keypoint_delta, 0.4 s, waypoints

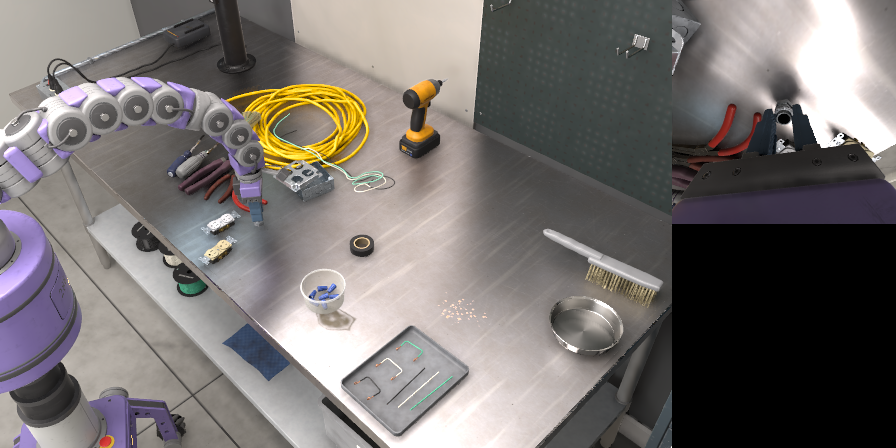R -284 1139 1328, 0 100 1, 6 1 -100, 25. Base. Camera 1178, -4 67 74, 100 7 0

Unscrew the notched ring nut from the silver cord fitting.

R500501500499499515501499485
